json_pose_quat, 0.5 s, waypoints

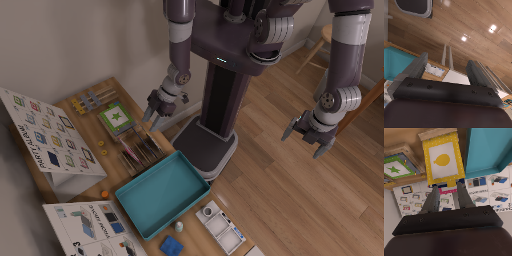R 466 -24 1000, 57 -18 -80, 32 95 2, 43. L 302 455 1109, 0 0 -100, 0 100 0, 94. Base. Camera 828 361 1765, -48 -27 -83, -56 82 6
{"right": {"position": [0.466, -0.024, 1.000], "rotation": [0.310, 0.155, 0.937, -0.043], "gripper": 0.043}, "left": {"position": [0.302, 0.455, 1.109], "rotation": [0.001, 0.000, -1.000, 0.001], "gripper": 0.094}, "base": [0.000, 0.000, 0.000]}

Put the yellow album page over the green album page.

{"right": {"position": [0.468, -0.013, 0.995], "rotation": [0.323, 0.147, 0.934, -0.053]}, "left": {"position": [0.302, 0.454, 1.109]}}
